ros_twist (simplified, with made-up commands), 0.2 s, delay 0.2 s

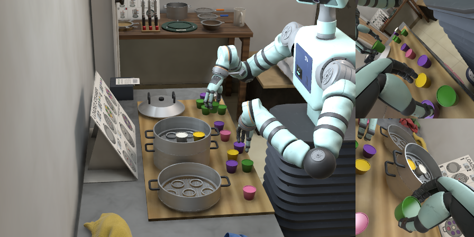R 393 -110 171, 0 -1 -100, 70 72 -1, 34, tips 13 14 105, 18 61 105, 4 61 105. L 316 124 121, 1 0 -100, -10 100 0, 56, tips 12 -5 105, 18 -74 106, 4 -74 105. Base. Camera 703 1670 999, -8 -89 -44, -100 9 1

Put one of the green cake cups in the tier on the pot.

right_twist: {linear: {x: 0.106, y: 0.204, z: 0.052}, angular: {x: 0.01, y: 0.00, z: -0.20}}
right_gripper: {position: 0.020}
right_thumb: {thumb_x: 0.000, thumb_y: 0.000, thumb_z: 0.000}
right_index: {index_x: 0.000, index_y: 0.000, index_z: 0.000}
right_middle: {middle_x: 0.000, middle_y: 0.000, middle_z: 0.000}
left_twist: {linear: {x: -0.007, y: 0.005, z: -0.042}, angular: {x: -0.01, y: 0.00, z: -0.08}}
left_gripper: {position: 0.056}
left_thumb: {thumb_x: 0.000, thumb_y: 0.000, thumb_z: 0.000}
left_index: {index_x: 0.000, index_y: 0.000, index_z: 0.000}
left_middle: {middle_x: 0.000, middle_y: 0.000, middle_z: 0.000}
cmd_vel: {linear: {x: 0.000, y: 0.000}, angular: {z: 0.00}}
